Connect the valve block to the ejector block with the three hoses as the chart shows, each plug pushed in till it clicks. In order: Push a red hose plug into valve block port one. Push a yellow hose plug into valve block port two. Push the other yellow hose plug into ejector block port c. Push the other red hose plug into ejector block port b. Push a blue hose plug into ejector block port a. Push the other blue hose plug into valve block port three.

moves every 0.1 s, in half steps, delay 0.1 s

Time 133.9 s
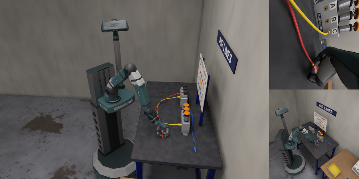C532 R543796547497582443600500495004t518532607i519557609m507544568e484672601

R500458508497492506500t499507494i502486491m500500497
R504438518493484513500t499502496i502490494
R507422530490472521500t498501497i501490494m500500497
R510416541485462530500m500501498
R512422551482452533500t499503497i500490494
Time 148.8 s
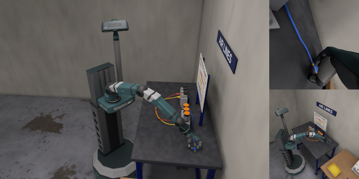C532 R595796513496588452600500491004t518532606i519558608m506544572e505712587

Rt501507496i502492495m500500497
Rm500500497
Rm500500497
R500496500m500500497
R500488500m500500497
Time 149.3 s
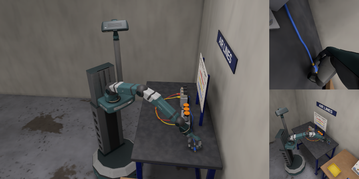C532 R595796513496588452600500491004t518532607i519559608m507543568e505712587

R500470497497498500500m500500497
R497448494496496501500m500501498
R494424489492492503500m500501498
R493404482484488504500
R491388477480484506500
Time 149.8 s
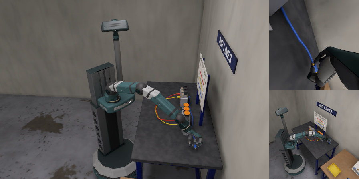C532 R595786512496586449600501494004t519532607i519559608m506544564e503706588

R488380475476482507500
R486376472473482507500
R484376473472482506500
R481374476468482505500
R480374478465482505500
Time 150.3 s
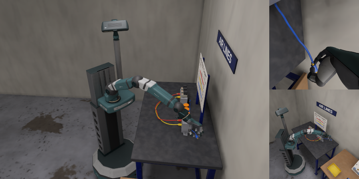C532 R592755505501572431599506508004t519532607i519559608m506544563e497692590

R477374478465484505500
R477374478465486505500
R477374480462486505500
R476374482462488505500
R472374486463490506500
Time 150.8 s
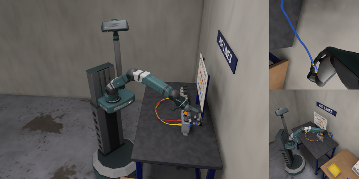C532 R588721499511547412597515520004t519532607i519559608m506544563e489679595

R467376490465490507500
R465376496466492506500
R460376500468494505500
R456376505469496506500
R455378506470496507500
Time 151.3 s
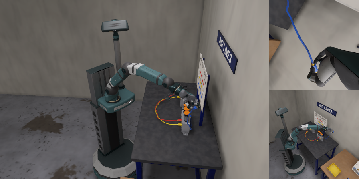C532 R580687497517518403594526521004t519532607i519559608m506544563e480669601

R453384507470498507500
R452392506475500506500
R449404509479502504500
R446414512483502503500
R445424513486504500500
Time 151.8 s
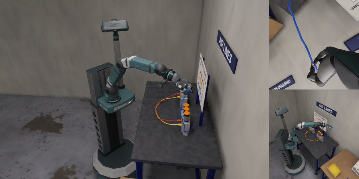C532 R568657499518495402592536515004t519532607i519559608m506544563e471662607

R442428513489504500500
R441432515490504501500
R439434516492504500500
R432440518493506501500
R427450520496506501500
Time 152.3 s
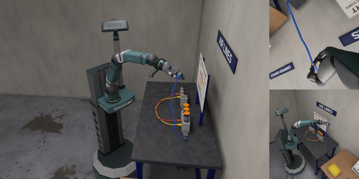C532 R554640503516485402592538509004t519532607i519559608m506544563e461656614

R420460525499508501500t499508495i501490495m500501500
R411470528501508501500
R413476529503510503500t500510494i502488493
R421480526504508504500t500512493i503487492
R438486517504508504500t501514492i504485491
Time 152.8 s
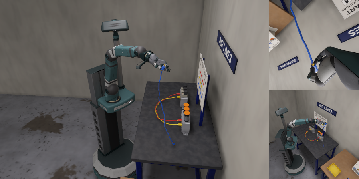C532 R534628509510483402592539503005t518532607i518559608m506545563e449652626

R458490512t501516490i504483489
R476494504503504500500t501515491i503484490
R489498500t500513492i503485491m500500499
Rt500509495i502489494
Rt500506496i502491495
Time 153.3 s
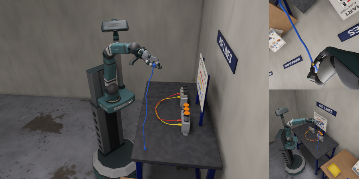C532 R522626513506486401591541499005t519533607i518559608m506545563e445651631

hold
hold
hold
hold
hold
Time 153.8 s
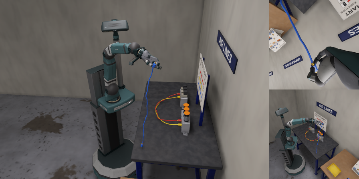C532 R522626513506486401591541499005t519533607i519559608m506545562e445651631

hold
hold
hold
hold
hold
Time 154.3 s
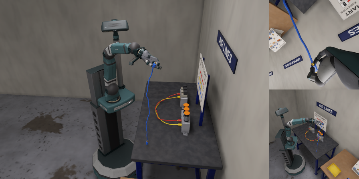C532 R522626513505486401591541499005t519533607i519559608m506545562e445651631

hold
hold
hold
hold
hold
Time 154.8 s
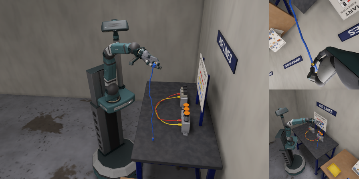C532 R522626513506486401591541499005t519533607i519559608m506545562e445651631

hold
hold
hold
hold
hold
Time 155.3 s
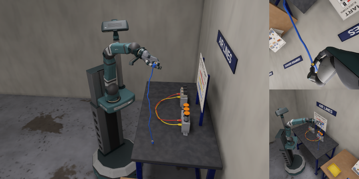C532 R522626513506486401591541499005t519533607i519559608m506545562e445651631

hold
hold
hold
hold
hold
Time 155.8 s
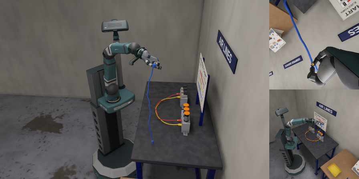C532 R522626513506486401591541499005t519533607i519559608m506545562e445651631

hold
hold
hold
hold
hold
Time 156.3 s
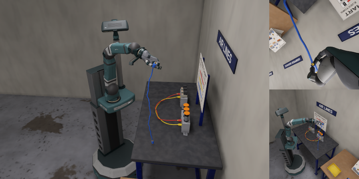C532 R522626513506486401591541499005t519533607i519559608m506545562e445651631

hold
hold
hold
hold
hold
R504494516500498500500
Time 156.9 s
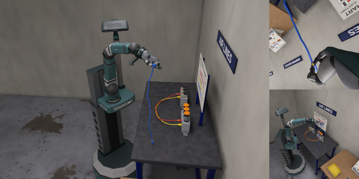C532 R522626513506486401591541499005t519533607i519559608m506545562e445651631

R507484535501494501500
R512470568503490503500
R518458593504484504500t500508495i501490494m500500501
R525452617506480506500
R529452630507476507500t500510494i502488493
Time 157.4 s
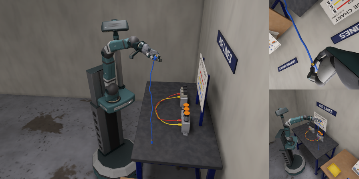C532 R525619528514488402590543508005t519533607i519559608m506545562e441650636

R531456640507472507500t501512493i503487492
R531466643506470506500t501513493i503485491
R532478647506468506500t501514492i500484490
R532488650504464507500t502516491i499483488
R534492651504462507500
